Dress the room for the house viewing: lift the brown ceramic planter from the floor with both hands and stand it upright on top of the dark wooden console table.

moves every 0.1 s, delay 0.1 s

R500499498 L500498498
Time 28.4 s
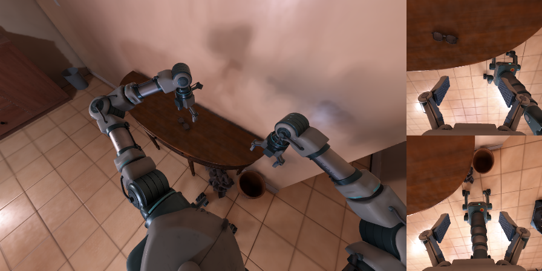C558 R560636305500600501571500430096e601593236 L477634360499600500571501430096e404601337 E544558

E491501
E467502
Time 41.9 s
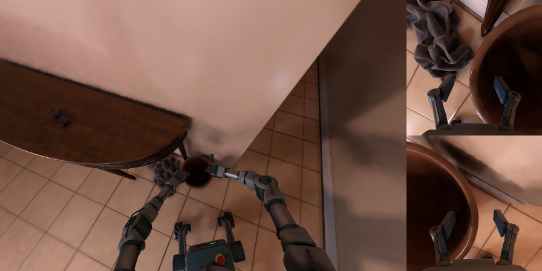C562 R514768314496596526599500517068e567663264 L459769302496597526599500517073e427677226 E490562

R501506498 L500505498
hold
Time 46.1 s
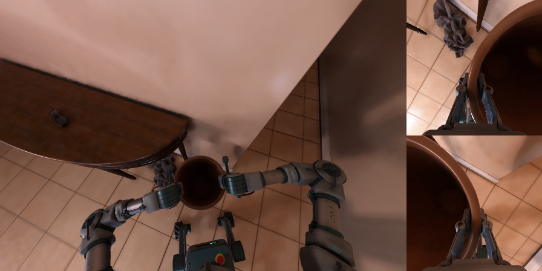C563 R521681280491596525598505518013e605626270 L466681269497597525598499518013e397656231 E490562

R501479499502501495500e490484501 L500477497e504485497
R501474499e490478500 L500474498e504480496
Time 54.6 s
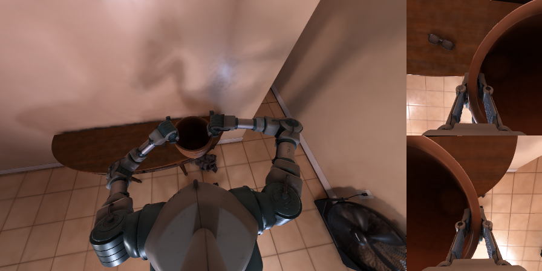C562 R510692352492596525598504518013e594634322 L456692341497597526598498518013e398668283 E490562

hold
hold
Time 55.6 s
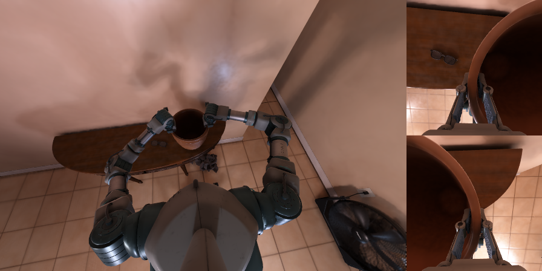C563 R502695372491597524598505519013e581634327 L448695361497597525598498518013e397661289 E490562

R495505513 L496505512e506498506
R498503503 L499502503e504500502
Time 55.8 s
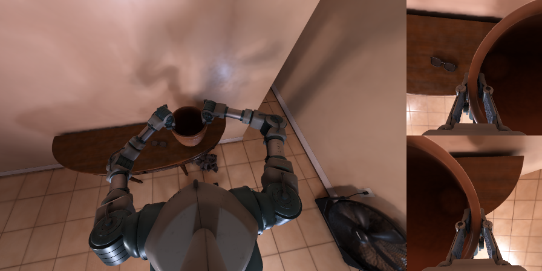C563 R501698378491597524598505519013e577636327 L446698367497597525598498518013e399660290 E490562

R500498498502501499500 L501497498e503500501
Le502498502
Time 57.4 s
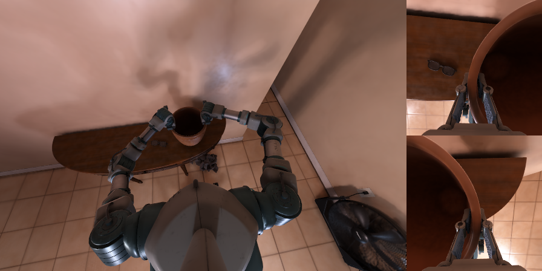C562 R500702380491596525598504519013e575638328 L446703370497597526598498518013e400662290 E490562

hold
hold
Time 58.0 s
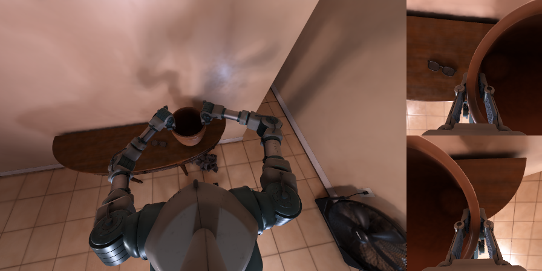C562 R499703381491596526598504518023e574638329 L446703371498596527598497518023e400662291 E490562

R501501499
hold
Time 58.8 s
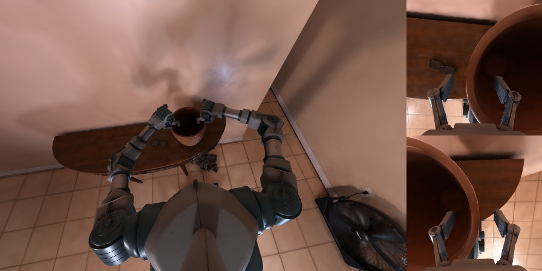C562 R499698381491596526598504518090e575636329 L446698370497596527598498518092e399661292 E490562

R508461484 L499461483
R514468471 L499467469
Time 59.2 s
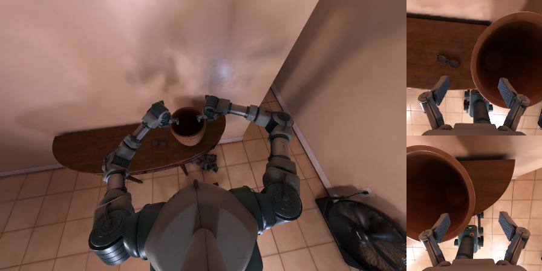C562 R504683373491596527598504518096e581629329 L445683361497596528598497518096e395657292 E490562

R522503450 L498502446499500501500e468491479
R521504451 L498504448e473493479
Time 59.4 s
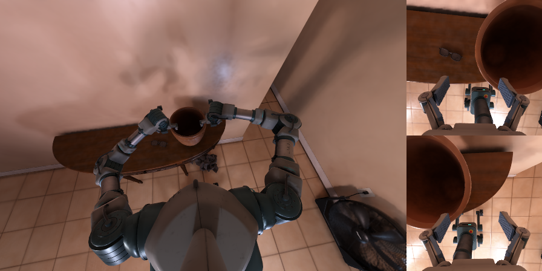C562 R508683363491596527598504518096e588629326 L444683350497596528598498518096e388656288 E490562

R519503456 L498502454e477491482
R516503463 L499502460e482493485
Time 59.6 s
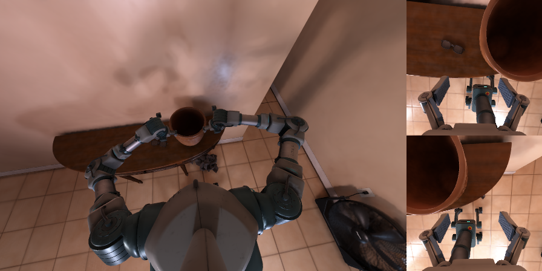C562 R513684353491596527598504518096e595630323 L444684340497596528598498518096e382654283 E490562

R512502471 L499502468e487497488
R509502478 L499502476
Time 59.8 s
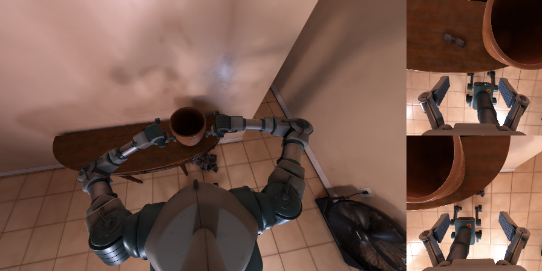C562 R516684346491596527598504518096e599630320 L443684332497596528598498518096e378653280 E490562

R505501488 L500501487
hold
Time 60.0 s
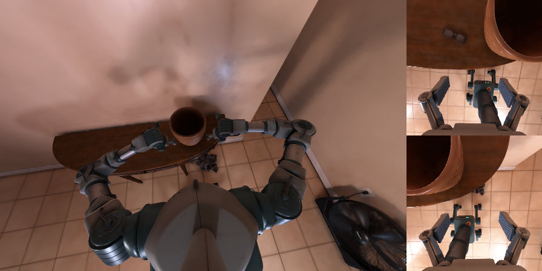C562 R517685342491596527598504518096e601630319 L443685328497596527598498518096e376653278 E490562

R500499499 L500499499
hold
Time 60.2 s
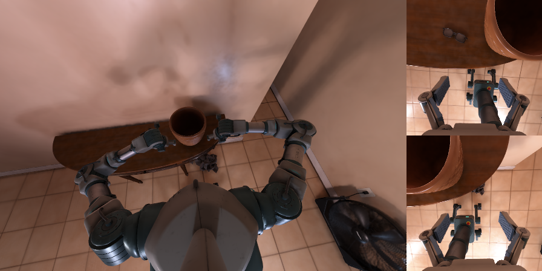C562 R517685342491596526598504518096e601630319 L443685328497596527598498518096e376653277 E490562

hold
hold
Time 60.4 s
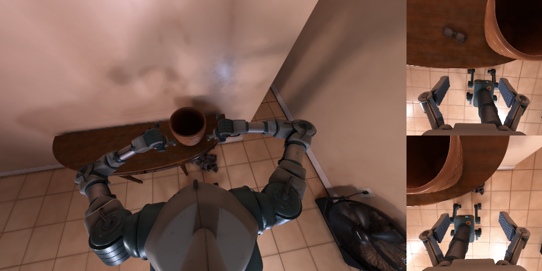C562 R517685342491596526598504518096e601630318 L443685327497596526598498518096e376653277 E490562

hold
hold
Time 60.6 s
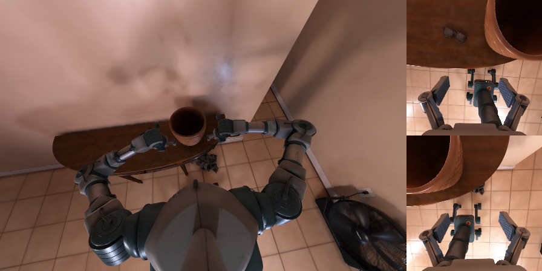C562 R517685342491596526598504518096e601630319 L443685327497596526598498518096e376653277 E490562

hold
hold
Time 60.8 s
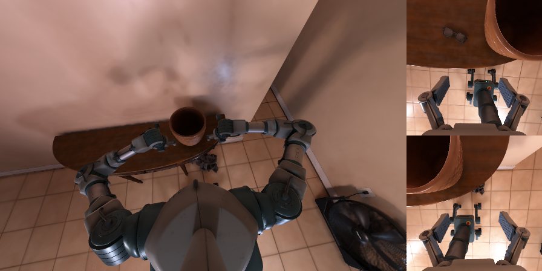C562 R517685342491596526598504518096e601630319 L443685327497596526598498518096e376653277 E490562

hold
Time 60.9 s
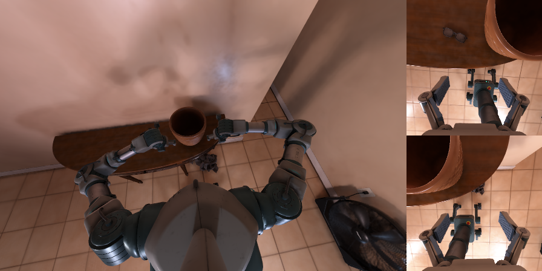C562 R517685342491596526598504518096e601630319 L443685327497596526598498518096e376653277 E490562

hold
hold
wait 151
done
